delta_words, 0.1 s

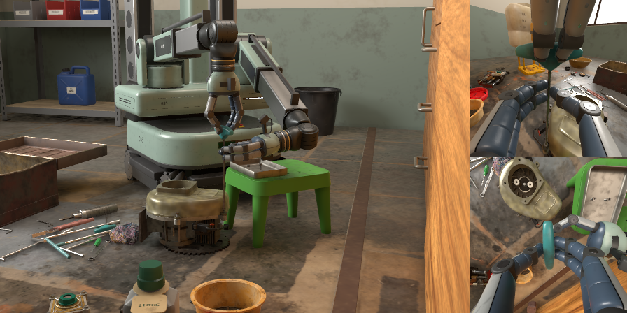R -29 242 1485, 0 100 0, 84 -1 54, 10, tips 0 -14 145, 12 14 146, -12 14 146. L -23 308 1489, -92 11 -39, -39 0 92, 1, tips 0 9 146, 12 -8 147, -12 -8 147. Camera 585, 0 21 98, 100 0 0

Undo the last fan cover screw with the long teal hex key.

R up 4 cw 1 close 1t500498500i500501500m500501500 L right 0t500494498i500504498m500505498
